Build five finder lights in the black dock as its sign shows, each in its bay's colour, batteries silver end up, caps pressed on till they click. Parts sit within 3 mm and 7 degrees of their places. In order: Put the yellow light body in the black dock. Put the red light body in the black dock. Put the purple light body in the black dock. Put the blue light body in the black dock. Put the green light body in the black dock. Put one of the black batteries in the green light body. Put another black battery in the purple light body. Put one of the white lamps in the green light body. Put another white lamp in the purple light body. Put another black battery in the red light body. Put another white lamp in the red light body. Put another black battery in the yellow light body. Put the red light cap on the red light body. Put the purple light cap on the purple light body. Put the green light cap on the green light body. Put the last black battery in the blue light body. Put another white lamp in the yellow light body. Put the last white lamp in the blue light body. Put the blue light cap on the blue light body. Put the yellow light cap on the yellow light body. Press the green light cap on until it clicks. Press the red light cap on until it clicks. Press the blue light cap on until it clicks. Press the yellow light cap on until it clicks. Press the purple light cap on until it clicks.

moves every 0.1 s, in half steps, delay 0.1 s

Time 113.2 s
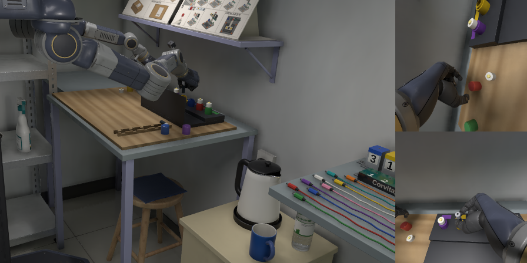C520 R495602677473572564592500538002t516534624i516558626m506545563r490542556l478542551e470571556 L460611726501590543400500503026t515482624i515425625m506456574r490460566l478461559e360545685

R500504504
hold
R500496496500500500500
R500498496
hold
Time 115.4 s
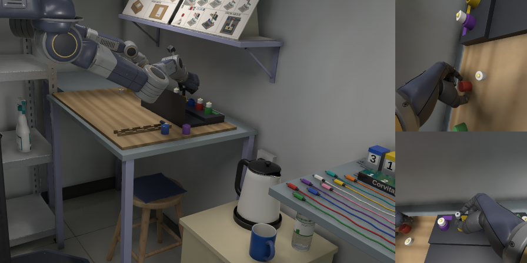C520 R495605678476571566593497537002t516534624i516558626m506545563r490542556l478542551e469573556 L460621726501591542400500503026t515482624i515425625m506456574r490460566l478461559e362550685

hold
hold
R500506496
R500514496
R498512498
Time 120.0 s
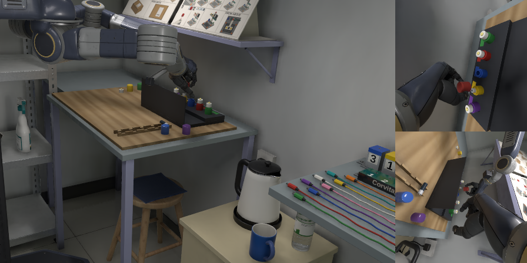C520 R499591601560573533456496590026t515518624i515576625m506543574r490540566l479539560e478533487 L500599671501591542400500503014t515474624i515434625m507455562r490458556l478458551e400534672

R499588482495492490500 L554500423
R498586494 L546502435
R496568498 L535504450t500490497r500499499
R496546500 L522504467
R496528500 L511500481
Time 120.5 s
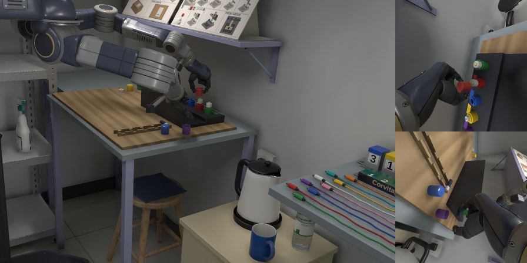C520 R500611599562571534453499588026t515518624i515576625m506543574r490540566l479539560e477549486 L512600655501591542400499503014t515474624i515434625m507455562r490457556l478458551e413537661

R494512500 L502500494
L498500498
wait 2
R498500500
hold
L494498502
L494498504
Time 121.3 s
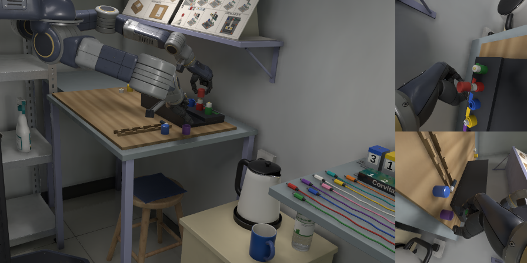C520 R500612599562571534453499588026t515518624i515576625m506543574r490540566l479539560e477551486 L513600654501591542400500503014t515474624i515434625m507455562r490457556l478458551e413537660

R496498500500500498500
hold
R498498500
hold
hold
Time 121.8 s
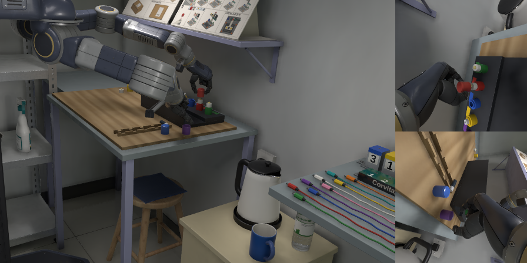C520 R500612599562571534453500588026t515518624i515576625m506543574r490540566l479539560e477552486 L512600654501591542400500503014t515474624i515434625m507455562r490457556l478458551e413537661

L496500500
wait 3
R496518502 L498502498
R494538502 L498508496498498500500
R494540500 L498510496
R496530500 L496510498500500500500e504500496
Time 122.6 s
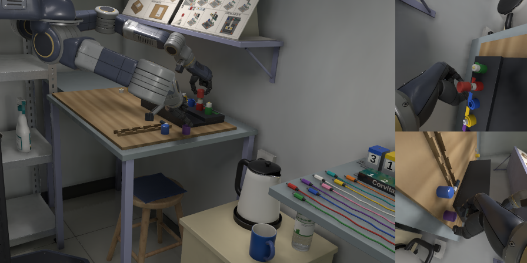C520 R499619599562571534453500588026t515518624i515576625m506543574r490540566l479539560e476558486 L512602654500591541400499502014t515474624i515434625m507455562r490457556l478458551e413538660

R498518500 L496512500
R496510500 L498510500
L496508500
hold
hold
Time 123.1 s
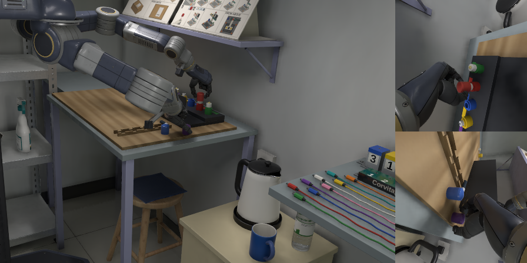C520 R499622599562571534453500588026t515518624i515576625m506543574r490540566l479539560e475560486 L512604654501591542400499503014t515474624i515434625m507455562r490457556l478458551e414538660

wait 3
R496498502
L498498500
R496500502
hold
hold
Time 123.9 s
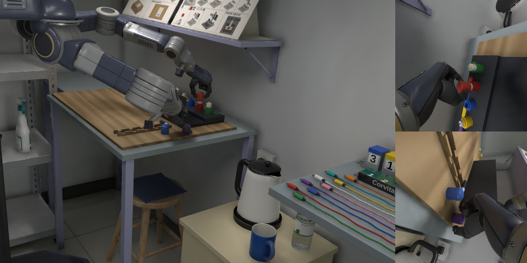C520 R499622600562571534453500588026t515518624i515576625m506543574r490540566l479539560e475561487 L512604654501591542400499503014t515474624i515434625m507455562r490457556l478458551e414538660

R498498500 L498506500
L498514500
L498514500
L498512500
L496508500
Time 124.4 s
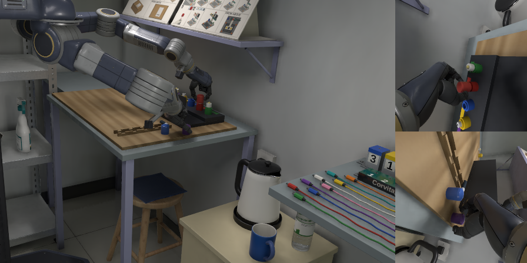C520 R499622600562571534453500588026t515518624i515576625m506543574r490540566l479539560e476560487 L513607654501591542400499502014t515474624i515434625m507455562r490457556l478458551e414540660

hold
hold
hold
R498498500500498500500t500505500i500496500 L498500500500498500500t500495499i501505499
Lt500501500i500501500
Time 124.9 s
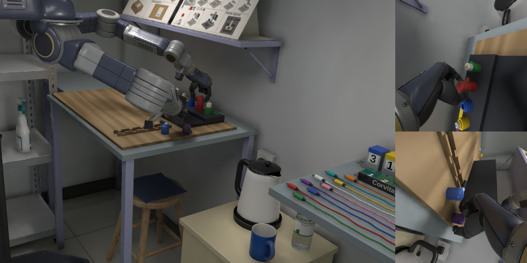C520 R499622600562571534452500588025t515519625i515575625m506543574r490540566l479539560e476559487 L512608654500591542400499502014t515474624i515434625m507455562r490457556l478458551e414540660

Rt500505500i500496500 Lt500502500i500499500
Rt500504500i500496500 L496496500t500502500i500497500
Rt500504500i500496500 L496482502t500503500i500496500
Rt500504500i500496500 L492464506500502500500t500505500i500494500m500501503r500501502l500501501
Rt500505500i500496500 L475460525i500494500m500502507r500502506l501502505
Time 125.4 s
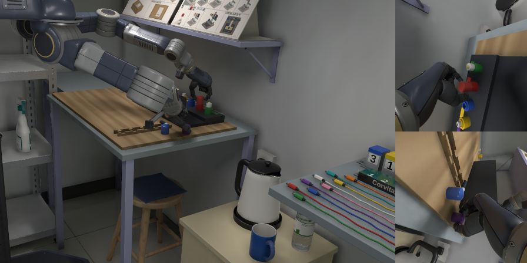C520 R499622600562571534452500588015t515526625i516569625m506543574r490540566l479539560e476559487 L512604654500591542400499502021t515478624i515429625m507455563r490457556l478459551e413539661

R496496500t500501500i499500500 L459464547t500504500m500501509r500501504l500501504e460476538
R496482500t500504499i500496499 L446478565t500502501r500503504l501502504e451478545
R496462500498502500500t501508498i501491498m500500497r500500497l500501498 L436496576m499499505r500501505l500501504e437488550
R496440502t501511497i502488497l501500497 L433504580l501501504e433496548
R496422502m500500497r500500497l501501497 L433504578m500500502r500499503e430502544
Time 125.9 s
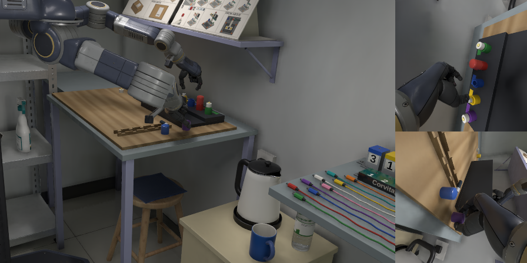C520 R499614600562571533453500588013t515528624i516567625m506543572r490540564l479539558e477554486 L498600672501591542400499503026t515482625i515425625m506456573r490460564l479461558e398534673

R498408500t500512497i501489497m500500497r500500497l501501497 L435502578r500500502e430502538
R498402504m500500497r500500497 L435504578r500500501l500500501e430500532
R493404522m500500497r500500497l500500498e507414522 L433506580e434500528
R491414543t501512497m500500497r500500497l500500498e512436539 L435506580e435508524
R486444569e522472565 L435510580e437508520
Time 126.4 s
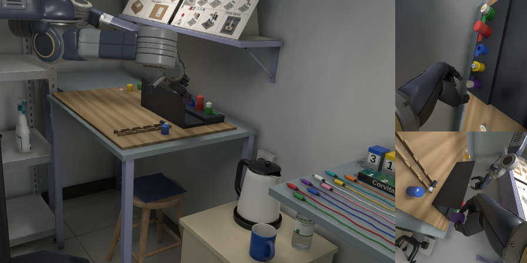C520 R498589605562571533452500588012t514528624i515567625m507543567r490540559l479540554e479531490 L480602694501591542400499503026t515482625i515425625m506457574r490460566l479461560e378534682

R485472591t502512497m500500497r500501498l500501498e529502586 L435514578500500500500e439512518
R484492599e530520596 L435514578e443518511
R482504599e522524601 L436514576e444518509
R482512597m500501498r499501499l500501499e514524601 L434514576e448518505
R482514597e506524602 L434512576e454524503
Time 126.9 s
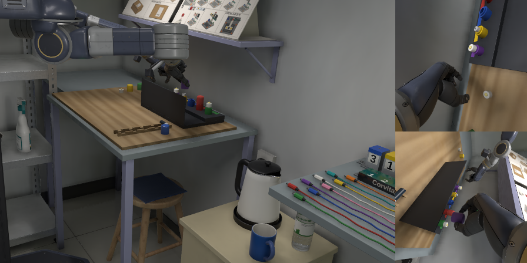C520 R494587632562571533453500588013t515528624i515567625m507544564r490541557l478541552e486535517 L462606717501591542400500503026t515482625i515425625m506457574r490460566l479461560e361538685

R482516597e498524602 L434512576e456530503
R482518597m500501499r500501499l500500499e490522603 L436514576e460536498
R484518597e482520599 L436514576502500500500e470540498
R484516595e474520598 L438512574e476540495
R484516595e466520596 L446510563e488534497
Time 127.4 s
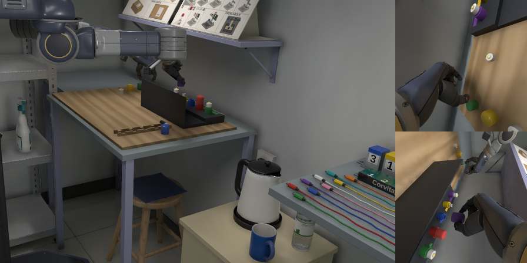C520 R489592662562571533453501588013t515528624i515567625m507545562r490542556l478542551e482540545 L443610740501591542400500502026t515482625i515425625m506457574r490460566l479461560e350547685

R484518595e458522597 L457508549e494526496
R486518595e448524597 L470504532e500516498
R487516593e437528594 L483502517e502510498
R489520577e437530580 L492498506e506506500
R491522557 Le506504500
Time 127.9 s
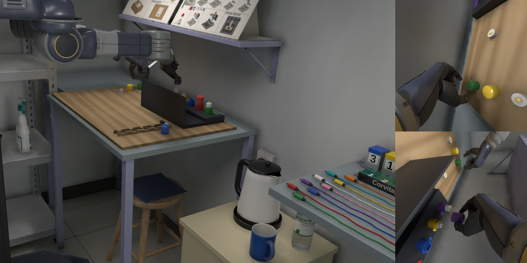C520 R485597686562571533453501588013t515528624i515567625m507545562r490542556l478542551e468546570 L438612747501591542400500502026t515482625i515425625m506457574r490460566l479461560e349551684

R496520532
R499516512
R500508502 L500498496
hold
hold
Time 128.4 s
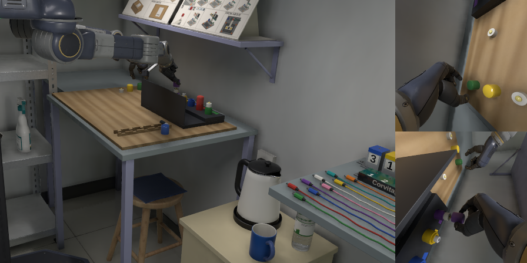C520 R485600692562571533453500588013t515528624i515567625m507545562r490542556l478542551e461550576 L438612747501591542400500502026t515482625i515425625m506457574r490460566l479461560e349551684

hold
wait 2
R499498490 L502496494
hold
R500496492
hold
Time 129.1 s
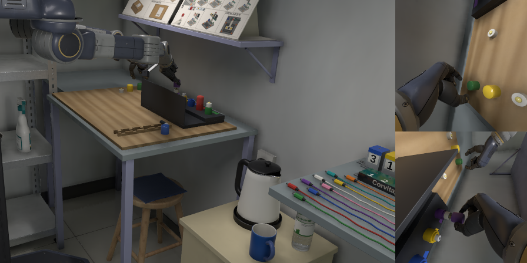C520 R485600691562571533453500588013t515528624i515567625m507545562r490542556l478542551e463549575 L438612747501591542400500502026t515482625i515425625m506457574r490460566l479461560e349551684

hold
hold
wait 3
R498506496502500500500 L502518496
R498514496 L504536498500502498500
R498516496502500502500 L504540498
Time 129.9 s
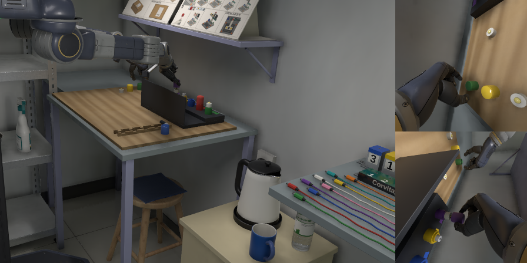C520 R485602691562571534453500588013t515528624i515567625m507545562r490542556l478542551e462550575 L438616747502591542400500503026t515482625i515425625m506457574r490460566l479461560e350555684

R498514496 L500530498
L498518496
R498500494 L498508496e508502502
L500502496
L500498498
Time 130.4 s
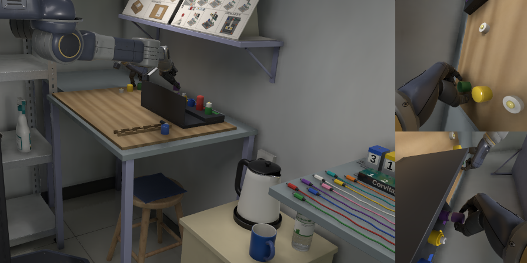C520 R485604691562571534452499588013t515528624i515567625m507545562r490542556l478542551e462552574 L439621747502591542400501503026t515482625i515425625m506457574r490460566l479461560e351557684

hold
hold
R498506496
R498512496
R498514496
R498510496
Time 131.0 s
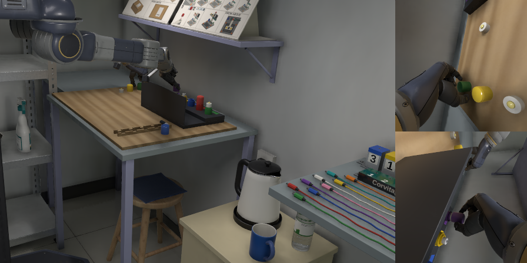C520 R485606691562571534452499588013t515528624i515567625m507545562r490542556l478542551e462554575 L439621747502591542400501503026t515482625i515425625m506457574r490460566l479461560e351557684

R498506494
hold
hold
R500502496
hold
